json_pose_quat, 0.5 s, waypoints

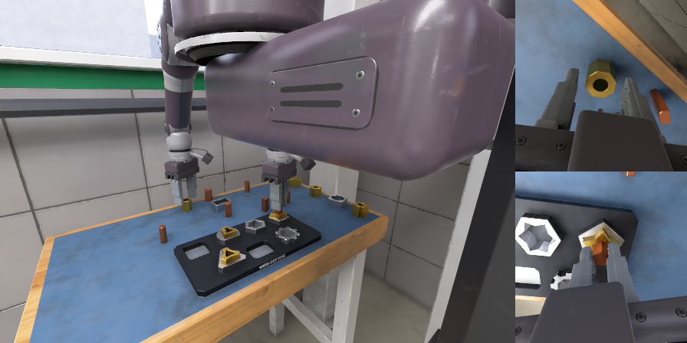R 305 -57 863, 1 0 -100, 30 -95 0, 17. L 549 119 842, 0 0 -100, 49 -87 0, 49. Base. Camera -139 320 1134, 78 -55 -29, -57 -82 -1
{"right": {"position": [0.305, -0.057, 0.863], "rotation": [0.000, -0.988, -0.151, -0.003], "gripper": 0.017}, "left": {"position": [0.549, 0.119, 0.842], "rotation": [0.001, -0.967, -0.253, -0.001], "gripper": 0.049}, "base": [0.000, 0.000, 0.000]}

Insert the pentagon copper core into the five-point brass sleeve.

{"right": {"position": [0.305, -0.058, 0.852], "rotation": [0.002, -0.988, -0.151, 0.002], "gripper": 0.000}, "left": {"position": [0.549, 0.119, 0.837], "rotation": [-0.001, -0.966, -0.260, 0.001]}, "base": [0.000, 0.000, 0.001]}
